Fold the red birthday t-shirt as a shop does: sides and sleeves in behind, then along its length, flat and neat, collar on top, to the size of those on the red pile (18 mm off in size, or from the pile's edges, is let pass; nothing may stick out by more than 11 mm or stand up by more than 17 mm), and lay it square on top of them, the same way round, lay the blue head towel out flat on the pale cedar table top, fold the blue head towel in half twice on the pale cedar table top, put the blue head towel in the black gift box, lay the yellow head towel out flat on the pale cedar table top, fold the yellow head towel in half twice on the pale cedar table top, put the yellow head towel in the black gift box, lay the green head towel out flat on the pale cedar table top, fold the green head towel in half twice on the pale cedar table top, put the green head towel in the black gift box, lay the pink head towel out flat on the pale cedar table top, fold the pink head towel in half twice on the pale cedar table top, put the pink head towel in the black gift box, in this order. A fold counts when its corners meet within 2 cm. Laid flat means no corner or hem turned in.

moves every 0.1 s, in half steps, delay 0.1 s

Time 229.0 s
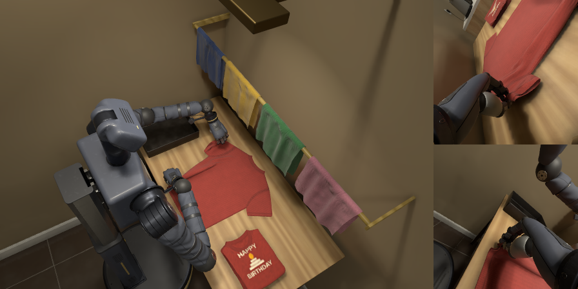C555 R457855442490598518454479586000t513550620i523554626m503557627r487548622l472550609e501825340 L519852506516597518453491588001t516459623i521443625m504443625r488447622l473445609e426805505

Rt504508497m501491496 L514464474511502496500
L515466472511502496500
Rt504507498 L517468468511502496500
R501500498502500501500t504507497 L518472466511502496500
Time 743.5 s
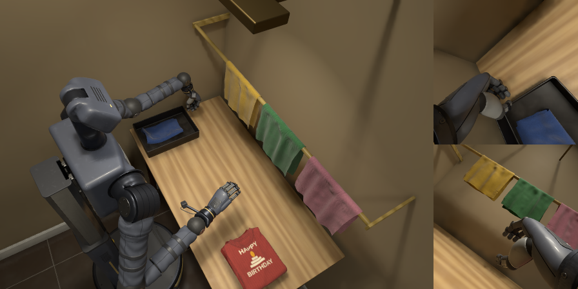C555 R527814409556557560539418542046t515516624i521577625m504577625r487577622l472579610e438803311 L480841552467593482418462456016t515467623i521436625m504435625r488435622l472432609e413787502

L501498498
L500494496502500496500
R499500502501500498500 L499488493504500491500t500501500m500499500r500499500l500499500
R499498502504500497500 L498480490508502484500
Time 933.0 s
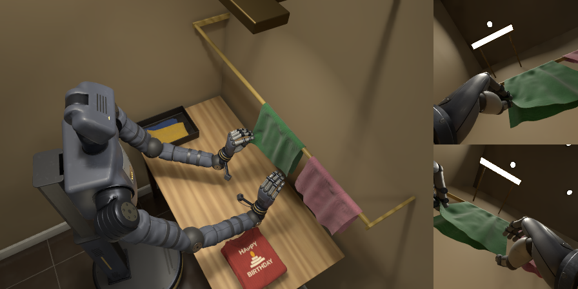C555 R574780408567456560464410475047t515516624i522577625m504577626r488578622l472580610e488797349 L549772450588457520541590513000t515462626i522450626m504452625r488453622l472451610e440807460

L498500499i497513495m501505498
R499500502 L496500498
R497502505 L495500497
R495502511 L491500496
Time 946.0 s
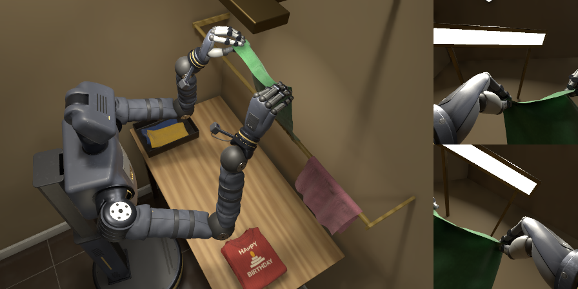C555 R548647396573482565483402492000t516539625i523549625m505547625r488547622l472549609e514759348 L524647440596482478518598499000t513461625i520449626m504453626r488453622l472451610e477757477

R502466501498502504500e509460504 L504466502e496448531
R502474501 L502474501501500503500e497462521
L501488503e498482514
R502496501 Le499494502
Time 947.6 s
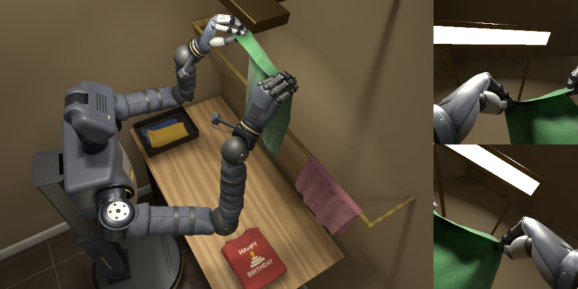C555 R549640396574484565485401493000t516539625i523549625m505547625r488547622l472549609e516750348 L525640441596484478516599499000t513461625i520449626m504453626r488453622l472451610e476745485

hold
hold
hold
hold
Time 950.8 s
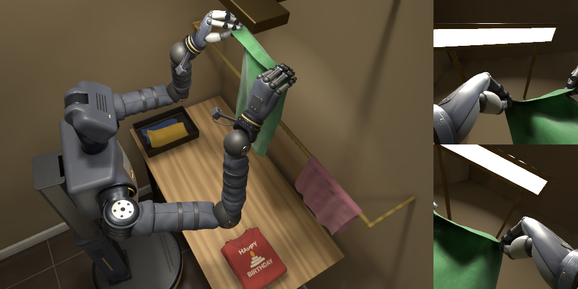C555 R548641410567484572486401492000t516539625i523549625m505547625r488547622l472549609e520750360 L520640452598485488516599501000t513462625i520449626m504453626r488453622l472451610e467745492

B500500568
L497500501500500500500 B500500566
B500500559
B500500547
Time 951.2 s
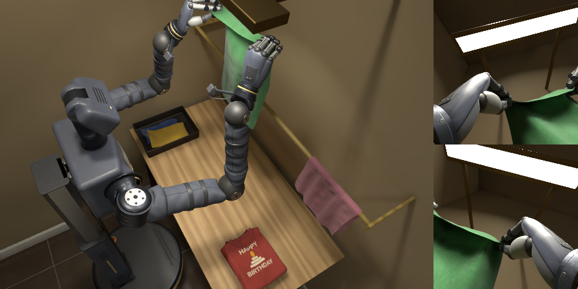C555 R540640439552484584488401489000t516539625i523549625m505547625r488547622l472549609e523750383 L505641475598484508516599504000t514462625i520449626m504453626r488453622l472451610e446745502

R501500494 B500500532
L503498495 B500500515
R503502493 L505498494
R504500491
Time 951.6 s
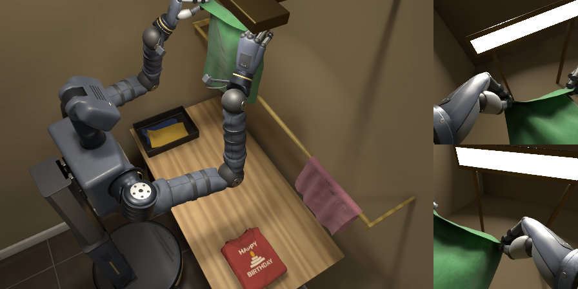C555 R537640448547484587488401489000t516539625i523549625m505547625r488547622l472549609e523750391 L499640481598484514515599504000t514462625i520449626m504453626r488453622l472451610e439745504

L503500495
hold
hold
hold
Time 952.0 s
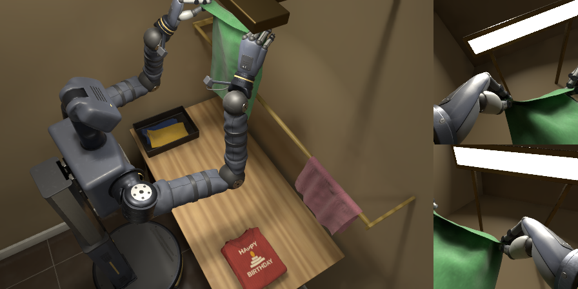C555 R537640446547484587488401488000t516539625i523549625m505547625r488547622l472549609e524750390 L500640480598484513515599505000t514462625i520449626m504453626r488453622l472451610e440745504

hold
hold
hold
hold
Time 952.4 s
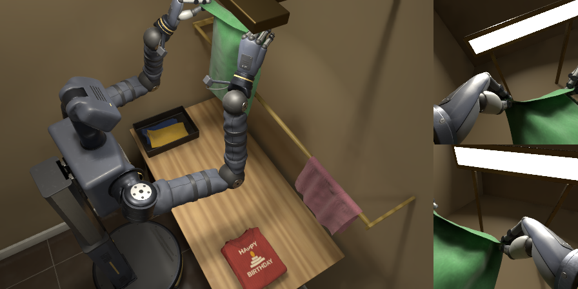C555 R538640446547484587488401488000t516539625i523549625m505547625r488547622l472549609e524750390 L500640480598484513515599505000t514462625i520449626m504453626r488453622l472451610e440745504

hold
hold
hold
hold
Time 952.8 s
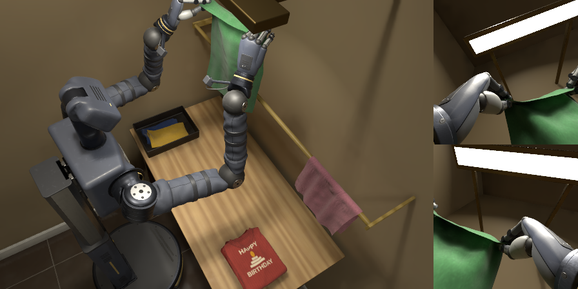C555 R537640446547484587488401489000t516539625i523549625m505547625r488547622l472549609e524750390 L500641480598484513515599505000t514462625i520449626m504453626r488453622l472451610e440745504

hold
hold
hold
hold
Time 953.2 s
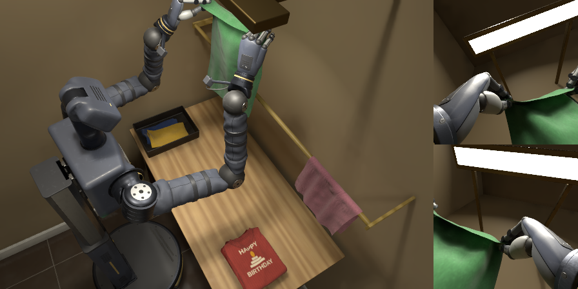C555 R538640446547484587488401488000t516539625i523549625m505547625r488547622l472549609e524750390 L500640480598484513515599505000t514462625i520449626m504453626r488453622l472451610e440745504

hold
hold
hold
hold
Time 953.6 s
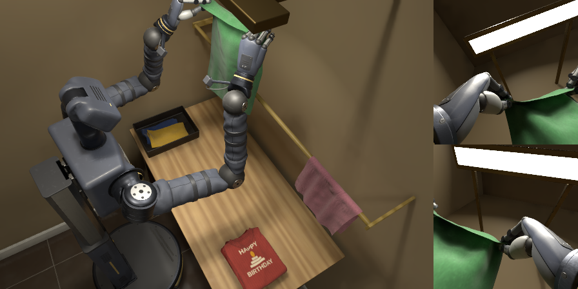C555 R537640446547484587488401489000t516539625i523549625m505547625r488547622l472549609e524750390 L500640480598484513515599505000t514462625i520449626m504453626r488453622l472451610e440745504

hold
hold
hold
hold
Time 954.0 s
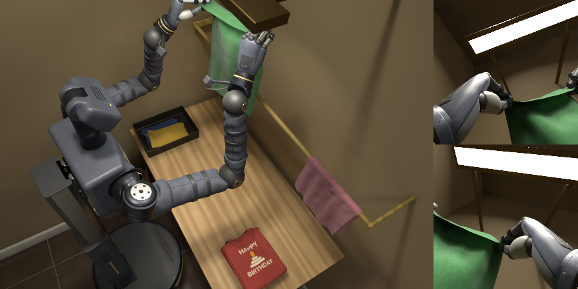C555 R537640446547484587488401489000t516539625i523549625m505547625r488547622l472549609e524750390 L500640480598484513515599505000t514462625i520449626m504453626r488453622l472451610e440745504

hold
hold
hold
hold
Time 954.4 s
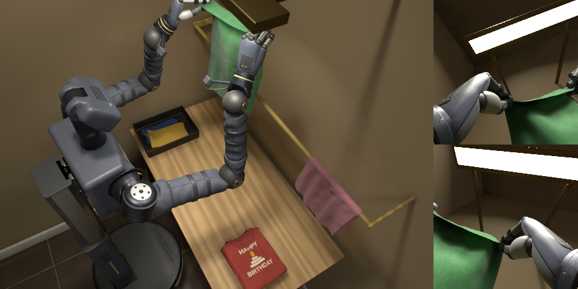C555 R537640446547484587488401489000t516539625i523549625m505547625r488547622l472549609e524750390 L500640480598484513515599505000t514462625i520449626m504453626r488453622l472451610e440745504

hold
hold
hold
R495508497499502502500 L501508503
R490518498499504502500 L501518507499500502500e482508516
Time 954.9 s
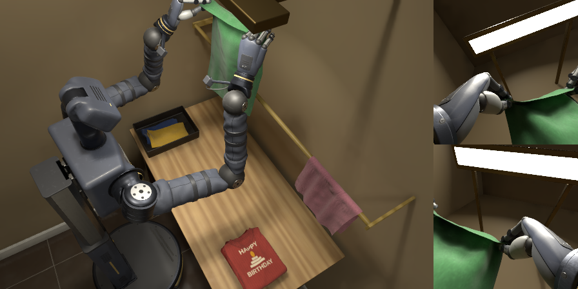C555 R537641446548484587488401489000t516539625i523549625m505547625r488547622l472549609e524750390 L500641480598484513515599505000t514462625i520449626m504453626r488453622l472451610e440745504

R483530499496506503500e498522495 L501530512500500504500e476514518
R477538498494508504500e500524485 L501538516499500506500e478524514
R473548496493510506500e495532491 L503550521498500508500
R472558498493512506500e487540500 L503556521498500508500
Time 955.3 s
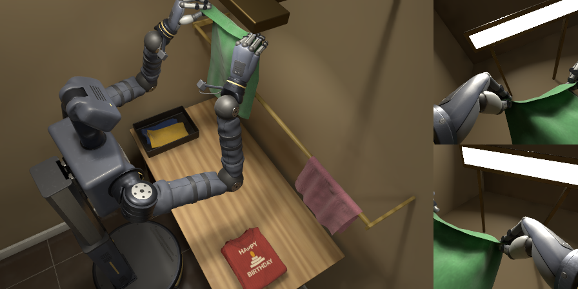C555 R534648445552488584490401492000t516539625i523549625m505547625r488547622l472549609e523754389 L501648483598488514512599504000t514462625i520449626m504453626r488453622l472451610e436749507

R473562501493514506500e492538489 L505560522498500510500
R475560502493514506500e494534484 L503560521498500510500
R477560502493512506500 L503562521498500508500
R480560504492512507500 L504560520498500508500
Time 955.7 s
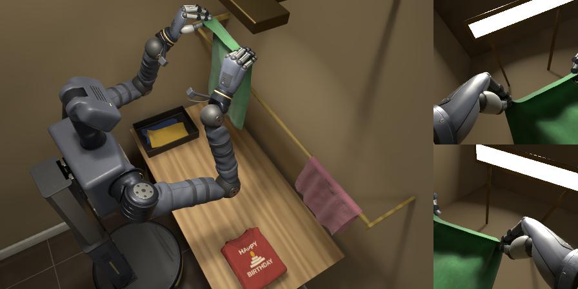C555 R529661445561494579494400498000t516539625i523549625m505547625r488547622l472549609e521762387 L501661488599495514505600502000t514462625i520449626m504453626r488453622l472451610e429758509

R485562508492512507500e484536497 L504560520498500510500
R489562510490510507500e494528480 L502562519499500511500
R495562511492508507500e493530477 L502562519499498511500
R497562512493506510500 L502562514497498512500
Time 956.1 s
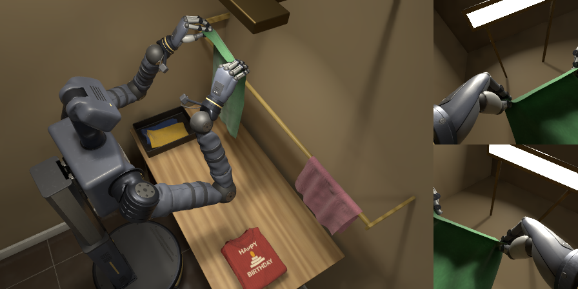C555 R526676447567503574500400504000t516539625i523549625m505547625r488547622l472549609e517772385 L502676493599503514497600501000t514462625i520449626m504453626r488453622l472451610e420768511

R498562514493504510500 L502562514497498512500
R497562516491504509500 L501562516497498512500
R499562517491504509500 L499562517497498512500
R500562518491504509500 L500562515499496513500
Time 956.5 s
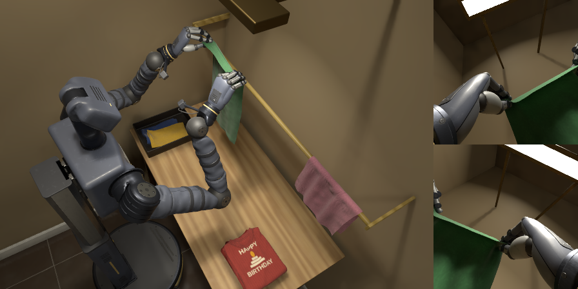C555 R526688450569511571506401509000t516540625i523549625m505547625r488547622l472549609e513779384 L503688495598510515490599499000t514462625i520449626m504453626r488453622l472451610e415774511

R503562517493504510500e482532483 L500562513499496513500
R503562517493504510500e487530476 L503562512497498512500
R506564516491502509500e488526474 L505562513497498512500
R506564516491502509500e487526476 L505562513499498513500
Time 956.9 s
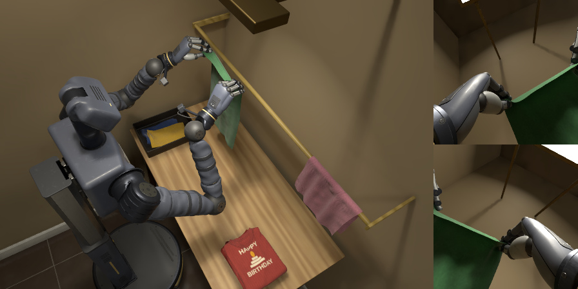C555 R526702453570519569513402514000t516540625i523549625m505547625r488547622l472549609e509786381 L503702499597519517481598497000t514462625i520449626m504453626r488453622l472451610e407780510

R506562516491502509500e483526479 L505562513499498513500
R506562516491502509500e480526482 L507562514496498514500
R508562515491502509500e479526484 L508562515496498514500
R510564516491502509500e479524484 L510564516499498513500
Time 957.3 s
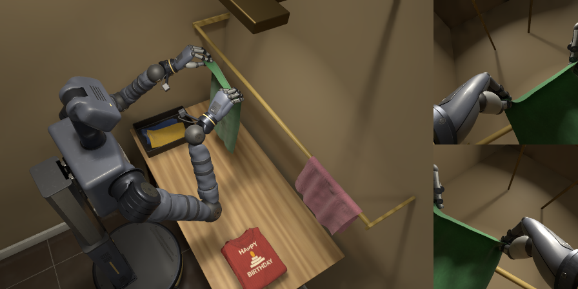C555 R528718457569529566521404521000t516540625i523549625m505547625r488547622l472549609e504793375 L504718502594529518471596494000t514461625i520449626m504453626r488453622l472451610e399785509

R514564518490502511500e472528489 L512564517499498513500
R514562518490500511500e468528492 L515562516498498514500
R515560516491500509500e474524490 L517560517496498514500
R519560516491502509500e482518487 L518562517497498512500
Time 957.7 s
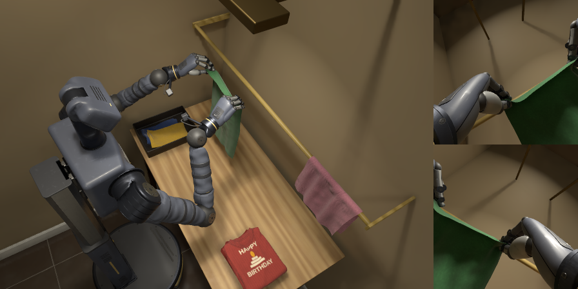C555 R530730460567538564527407526000t516540625i523549625m505547625r488547622l472549609e499797374 L507730505591538519463593492000t514461625i520449626m504453626r488453622l472451610e395787508

R521558516491502509500e486512487 L522558515499498513500
R523556517491500509500e491508487 L524556515498498514500
R526554516491500509500e494506489 L526552514498498514500
R530550516491500509500e500504491 L530550516497498512500
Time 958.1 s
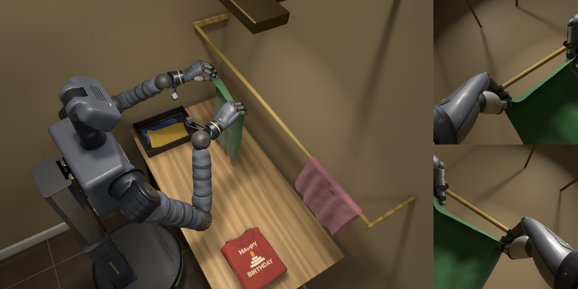C555 R535743464565546560533411532000t516540625i523549625m505547625r488547622l472549609e496800371 L511743509586547519455589490000t514461625i520449626m504453626r488453622l472451610e393788507

R536548517493500510500e503500495 L538548518498500510500
R542546519493500510500e506496496 L542546519498500510500
R539540520492500507500e509492500 L539538520498500510500
R534530518493500506500 L534530518498500510500
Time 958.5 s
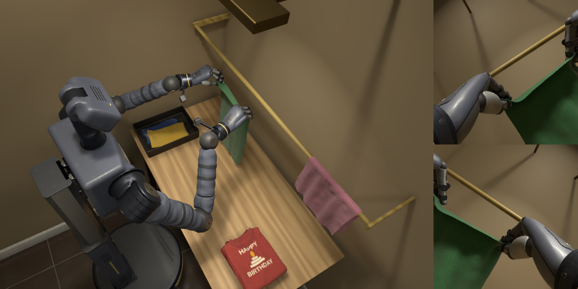C555 R544754468561555557540416537000t516540625i523549625m505547625r488547622l472549609e497800370 L520754513582554518447584488000t514461625i520449626m504453626r488453622l472451610e397787507

R525522514496500505500 L525522514
R518514508 L517514510500500504500
R509506504499500502500 L509508504
hold
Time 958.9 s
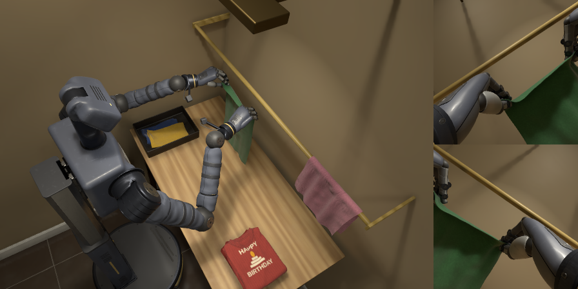C555 R548758471560557556542418539000t516540625i523549625m505547625r488547622l472549609e498799370 L524758516580557518444582487000t514461625i520449626m504453626r488453622l472451610e400786508

hold
hold
hold
hold
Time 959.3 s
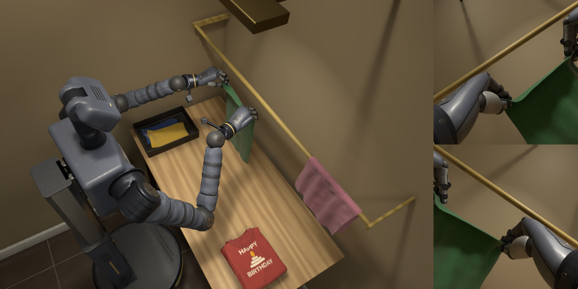C555 R548758471560557556542418539000t516540625i523549625m505547625r488547622l472549609e498799370 L524758516580557518444582487000t514461625i520449626m504453626r488453622l472451610e400786508

hold
hold
hold
hold
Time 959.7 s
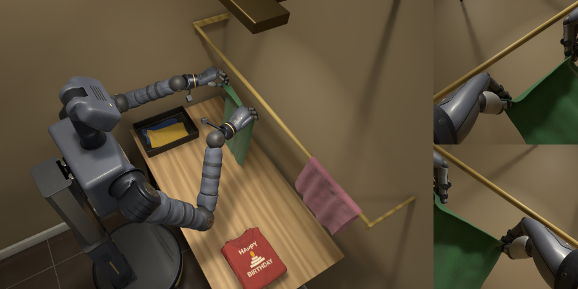C555 R548758471560557556542418539000t516540625i523549625m505547625r488547622l472549609e498799370 L524758516580557518444582487000t514461625i520449626m504453626r488453622l472451610e400786508

hold
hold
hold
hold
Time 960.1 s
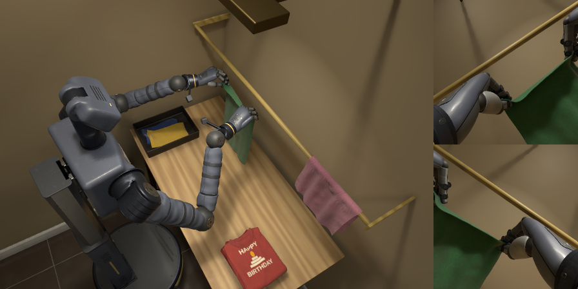C555 R548758471560557556542418539000t516540625i523549625m505547625r488547622l472549609e498799370 L524758516580557518444582487000t514461625i520449626m504453626r488453622l472451610e400786508

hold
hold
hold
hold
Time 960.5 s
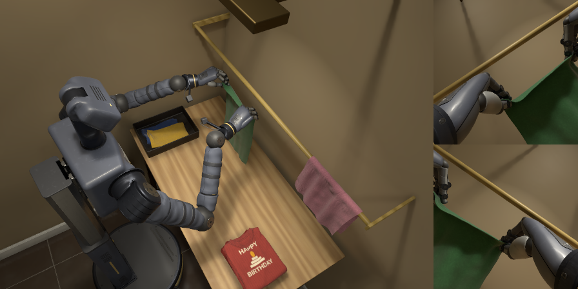C555 R548758471560557556542418539000t516540625i523549625m505547625r488547622l472549609e498799370 L524758516580557518444582487000t514461625i520449626m504453626r488453622l472451610e400786508

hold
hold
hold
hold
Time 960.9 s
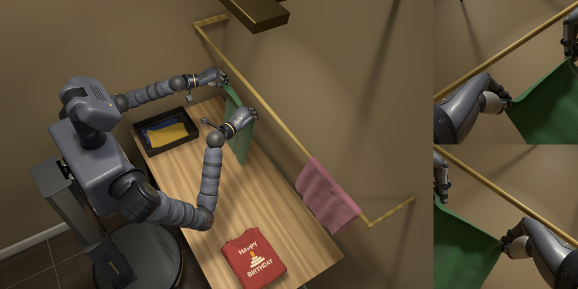C555 R548758471560557556542418539000t516540625i523549625m505547625r488547622l472549609e498799370 L524758516580557518444582487000t514461625i520449626m504453626r488453622l472451610e400786508

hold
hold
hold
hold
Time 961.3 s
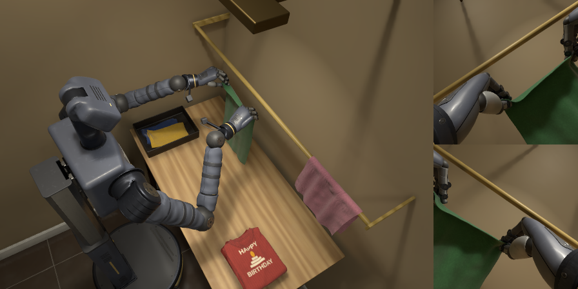C555 R548758471560557556542418539000t516540625i523549625m505547625r488547622l472549609e498799370 L524758516580557518444582487000t514461625i520449626m504453626r488453622l472451610e400786508

R504508502 L504508502
R508518502 L508516502
R511528501 L510526502
R507532499 L508530502
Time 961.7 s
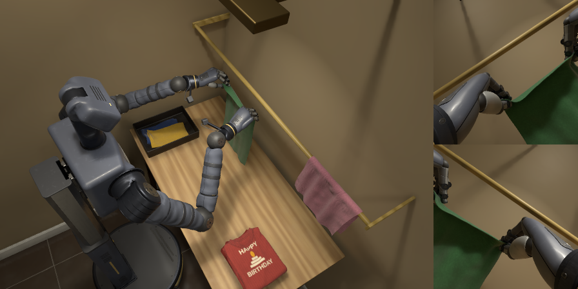C555 R549761471560558556542418539000t516540625i523549625m505547625r488547622l472549609e498800370 L525760516580557518444582487000t514461625i520449626m504453626r488453622l472451610e400786507

R494534495499502502500 L494534495498498504500
R477534487496502505500 L477536487497498505500
R465532481495500506500 L464534483498500508500
R459534479493500506500 L458534481498500508500
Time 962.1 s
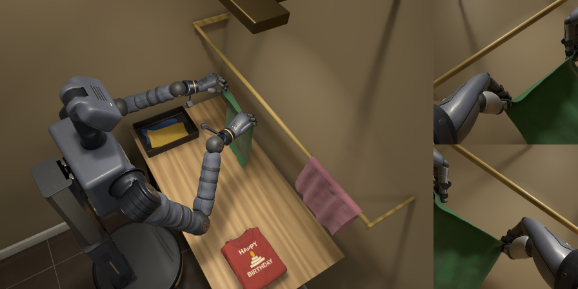C555 R547768469559560554544420540000t516540625i523549625m505547625r488547622l472549609e494803367 L523768514578560518442580486000t514461625i520449626m504453626r488453622l472451610e398790504

R459536479493500506500e479516475 L459534479498500508500
R463536480496500505500e477516474 L464536479499500506500
R466536482496500505500 L465536479499500506500
R466538482496500505500 L466538482498500508500
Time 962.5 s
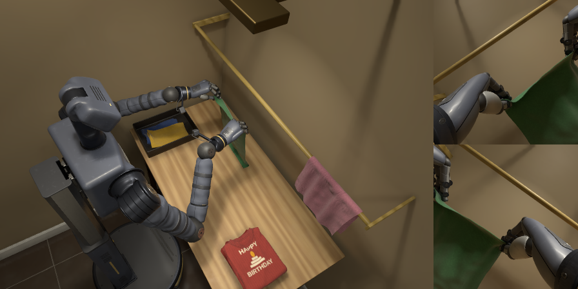C555 R537777464556565552547424544000t516540625i523549625m505547626r488547622l472549609e487807361 L513777509575564517437576485000t514461625i520449626m504453626r488453622l472451610e388794502

R464538483496500505500 L466538484498500508500
R464538483495500506500 L465538481497500505500
R465538481495500506500 L465538481497500505500
R466538482496500505500 L466538482499500506500
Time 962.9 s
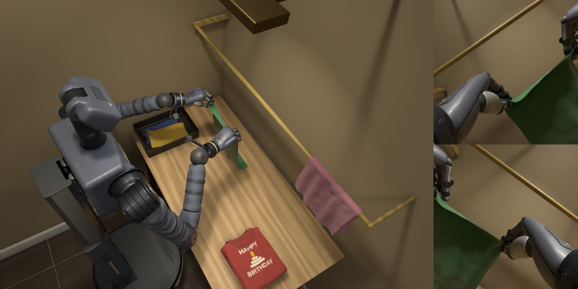C555 R530785460554568549550427546000t516540625i523549625m505547626r488547622l472549609e480810356 L506785505571568516434573484000t514461625i520449626m504453626r488453622l472451610e380797499

R466538482496500505500 L466538482499500506500
R466538482496500505500 L466538482498500508500e461502493
R465538481496500505500 L466538482498500508500
R466538482496500505500 L466538482499500506500
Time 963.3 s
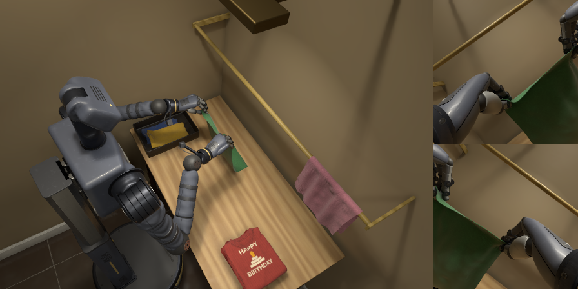C555 R523793457552571548552430548000t516540625i523549625m505547626r488547622l472549609e475812352 L499792502568571516430570484000t514461625i520449626m504453626r488453622l472451610e374798497

R466538482495500506500e474504475 L466540482499500506500
R466540482495500506500e474504475 L466538482499500506500
R466540482496500505500e470504475 L466538482497500507500
R466540484496500505500 L466540482497500507500
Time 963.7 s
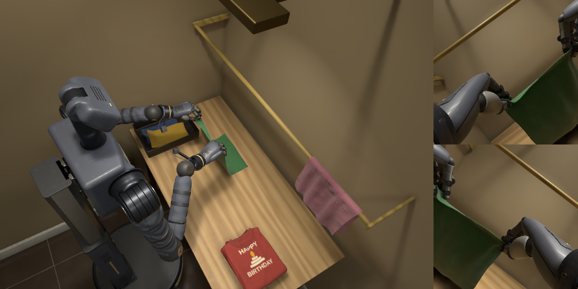C555 R516801453549575545555434551000t516540625i523549625m504547626r488547622l472549609e468814346 L492801498565575515427567483000t514461625i520449626m504453626r488453622l472451610e366799493

R466538484496500505500 L466538482499500506500
R466538482496500505500 L466538482499500506500
R465538481496500505500 L466538482499500506500
R465538481496500505500 L466540482499500506500
